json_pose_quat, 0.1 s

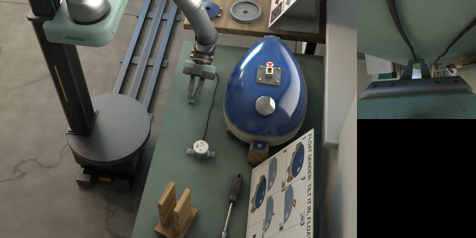R 466 -192 24, -10 -78 -62, 99 -12 0, 19. Camera 680 -1315 1399, -14 59 -80, 98 19 -4
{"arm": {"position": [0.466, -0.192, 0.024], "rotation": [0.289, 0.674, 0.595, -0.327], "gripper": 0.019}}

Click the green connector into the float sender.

{"arm": {"position": [0.471, -0.193, 0.054], "rotation": [0.269, 0.696, 0.586, -0.315], "gripper": 0.000}}
